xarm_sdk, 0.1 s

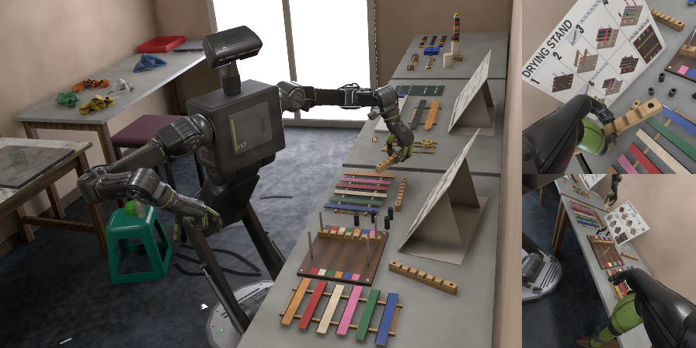R 329 -384 240, -1 1 -100, 35 93 0, 96, tips 15 -12 123, 24 105 124, 6 106 125, -10 41 66, -21 39 60. L 358 415 169, -28 -7 -96, -94 -19 29, 13, tips 14 -32 123, 24 -60 125, 7 -61 125, -10 -43 56, -22 -42 51. Base. Camera 1526 -943 1051, -74 50 -45, 60 79 -13
right.set_servo_cartesian([329.3, -383.8, 240.2, 179.7, -0.5, 159.2])
right.set_gripper_position(850)
right.move_thumb(15.1, -12.3, 123.0)
right.move_index(23.8, 105.4, 124.3)
right.move_middle(6.1, 106.3, 125.3)
right.move_ring(-9.7, 40.5, 66.2)
right.move_little(-20.8, 38.5, 59.8)
left.set_servo_cartesian([358.4, 414.6, 168.9, 163.2, -0.6, -78.4])
left.set_gripper_position(116)
left.move_thumb(14.4, -32.3, 123.5)
left.move_index(23.7, -59.7, 125.1)
left.move_middle(7.0, -61.1, 124.8)
left.move_ring(-9.9, -42.6, 55.6)
left.move_little(-21.9, -42.1, 50.9)
base.move(0.0, 0.0, 0.0)

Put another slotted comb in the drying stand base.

right.set_servo_cartesian([329.5, -384.0, 240.2, 179.6, -0.6, 159.2])
right.move_thumb(14.9, -12.0, 123.1)
right.move_index(23.1, 105.6, 124.3)
right.move_middle(5.9, 106.3, 125.3)
right.move_ring(-9.8, 40.7, 66.3)
right.move_little(-21.3, 38.8, 60.2)
left.set_servo_cartesian([374.4, 365.8, 166.1, 164.0, -1.4, -86.4])
left.set_gripper_position(0)
left.move_thumb(17.4, -50.3, 117.5)
left.move_index(21.7, -48.7, 121.1)
left.move_middle(6.0, -52.1, 120.8)
left.move_ring(-10.0, -42.8, 55.2)
left.move_little(-21.1, -41.3, 51.6)
